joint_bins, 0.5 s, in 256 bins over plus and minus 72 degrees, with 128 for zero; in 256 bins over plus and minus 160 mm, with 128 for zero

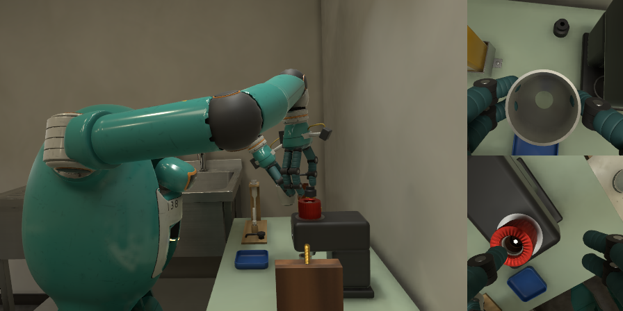R joints 95 40 -60 93 -91 100 15, 471 -48 283, 10 1 -99, -54 -84 -7, 67, tips 0 -43 146, 12 41 147, -12 41 147. L joints 76 58 -57 132 -121 97 -2, 438 146 228, 52 3 -85, 5 -100 0, 45, tips 0 31 145, 12 -29 146, -12 -33 147. Torso joints 485. Base. Camera 394 -868 460, -10 99 -12, 99 10 -6

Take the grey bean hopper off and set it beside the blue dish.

133 112 121 103 133 127 120 136 128 128 128 128 128 128 128 128 128 106 128 115 128 101 130 154 61 128 128 128 128 128 128 128 128 128 128 128 128 128
